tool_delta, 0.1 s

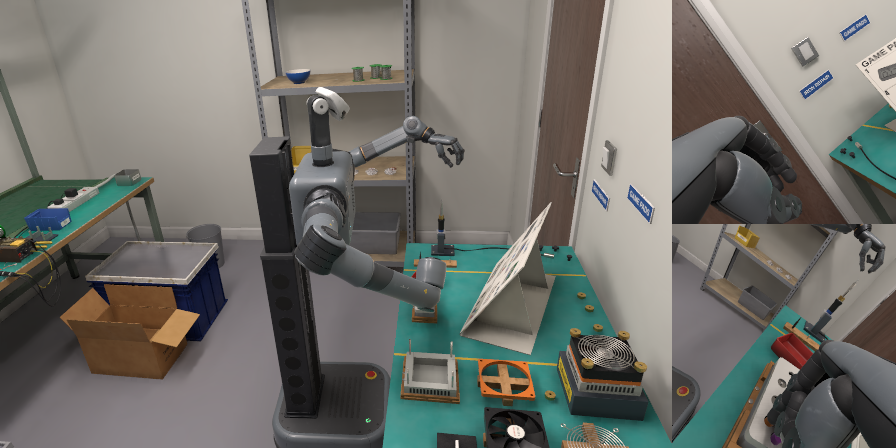R 192 849 1196, -3 99 15, 20 -14 97, 0, tips 23 42 81, 23 42 122, 6 44 75, -13 40 67. L 414 641 1804, 35 90 -26, -83 43 37, 13, tips 17 -32 124, 25 -62 125, 6 -62 125, -13 -40 67. Base. Camera 910, -3 44 90, 100 8 0

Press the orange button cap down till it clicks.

R498499493496500500500t500502499i501514505m500500501r500500500 L500497501500500500499t500500500i500500499m500500500r500500500 B500500500
